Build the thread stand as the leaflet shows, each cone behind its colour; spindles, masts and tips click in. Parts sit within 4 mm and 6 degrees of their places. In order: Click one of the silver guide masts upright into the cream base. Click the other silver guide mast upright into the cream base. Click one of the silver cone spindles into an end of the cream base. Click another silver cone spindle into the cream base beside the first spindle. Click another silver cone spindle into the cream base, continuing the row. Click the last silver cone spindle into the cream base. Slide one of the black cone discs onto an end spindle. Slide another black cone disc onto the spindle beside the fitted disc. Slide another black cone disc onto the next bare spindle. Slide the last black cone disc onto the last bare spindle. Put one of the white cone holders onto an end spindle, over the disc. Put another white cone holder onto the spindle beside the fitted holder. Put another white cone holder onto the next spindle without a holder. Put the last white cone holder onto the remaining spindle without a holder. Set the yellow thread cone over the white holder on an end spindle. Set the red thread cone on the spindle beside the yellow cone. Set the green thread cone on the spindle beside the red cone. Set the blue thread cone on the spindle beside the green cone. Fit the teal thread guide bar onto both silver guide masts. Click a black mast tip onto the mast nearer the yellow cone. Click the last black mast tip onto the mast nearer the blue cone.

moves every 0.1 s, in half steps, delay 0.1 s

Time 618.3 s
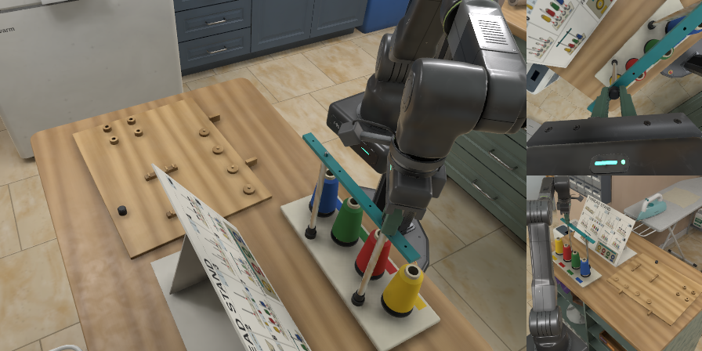C546 R551628351501600499523501597017e583556438

R501496502
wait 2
R501496502500500500514
R501498502
hold
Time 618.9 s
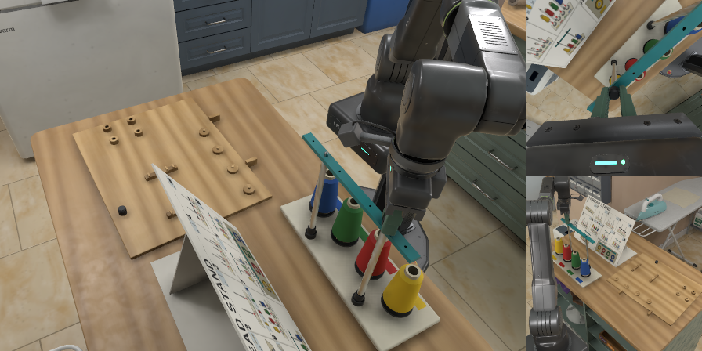C546 R551628351501600500523499597017e583556437

hold
R501496504
R499494504
R497484505
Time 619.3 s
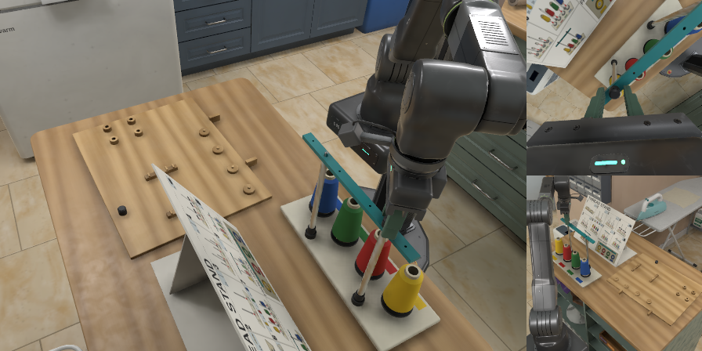C546 R551627351501600500523500597031e583556437

R489476507500498500500
R460474521500494500500
R428476534500490500500
R408480542498490501500
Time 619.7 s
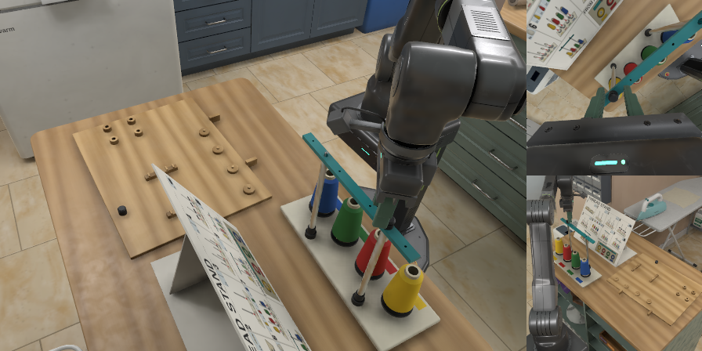C546 R545623354501600500520500598031e581556439

R402486543500490500500
R402488543500488500500
R402492543500488500500
R400494544501488502500
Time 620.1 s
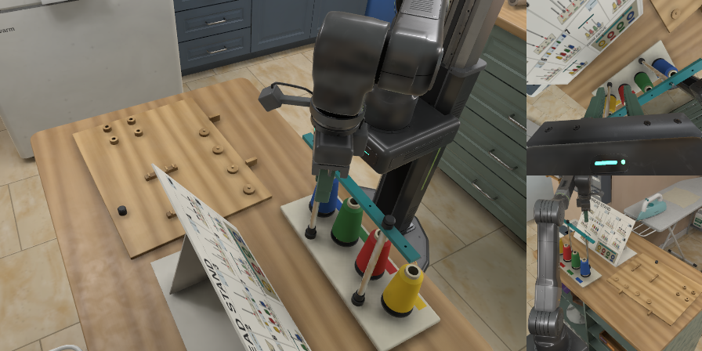C546 R523620363501600500511500599031e573555442

R400496544501488502500
R402500543500488500500
R402502545500488500500
R400504546501488502500
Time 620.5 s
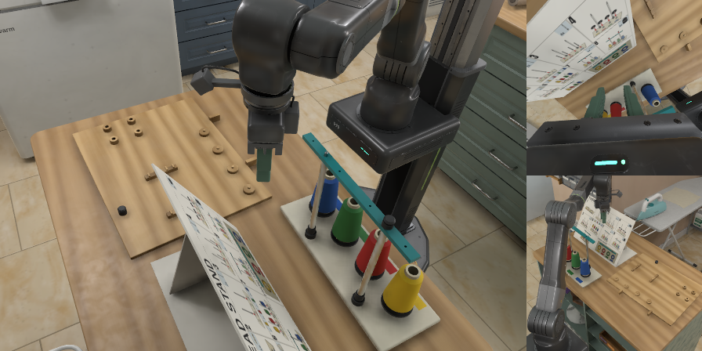C546 R501620372501600500502500600031e562558443

R402508543501488502500
R402514543500488500500
R402518543500488500500
R404522543501490502500
